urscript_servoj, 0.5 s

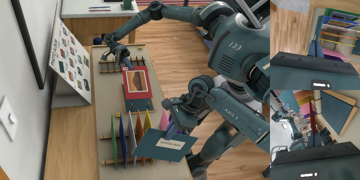R joints 77 51 -104 66 -13 89 -21, 448 -217 124, -35 90 -25, 1 -26 -96, 1. L joints 96 66 -83 123 77 -92 -131, 447 283 235, 39 9 -92, -9 -99 -14, 3. Torso joints 420. Base. Camera 698 691 884, -21 -69 -70, -97 25 5
servoj([1.3494, 0.8934, -1.8207, 1.1551, -0.2284, 1.5494, -0.3668]) # right
rq_move(252) # right
servoj([1.6800, 1.1495, -1.4409, 2.1464, 1.3496, -1.5993, -2.2831]) # left
rq_move(247) # left
set_torso([0.420])
set_base([0.000, 0.000, 0.0000])

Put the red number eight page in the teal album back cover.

servoj([1.3405, 0.8592, -1.8621, 1.0965, -0.1950, 1.5765, -0.3787]) # right
rq_move(255) # right
rq_move(254) # left
set_base([0.000, 0.000, 0.0001])
